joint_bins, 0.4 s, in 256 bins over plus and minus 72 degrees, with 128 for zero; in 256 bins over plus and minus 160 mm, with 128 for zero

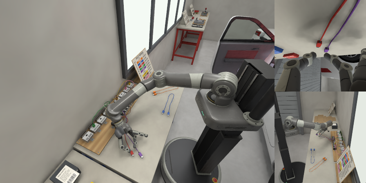R joints 31 101 77 69 154 -96 16, 594 185 64, -45 47 -76, -73 -69 0, 24, tips 0 -25 176, 30 124 157, 0 22 178, -30 125 157. Torso joints 903. Base. Camera 528 639 951, 4 -76 -65, -100 -4 -1

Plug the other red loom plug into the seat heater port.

128 129 128 127 127 128 128 40 128 128 128 128 128 128 128 128 128 128 128 128 126 128 128 128
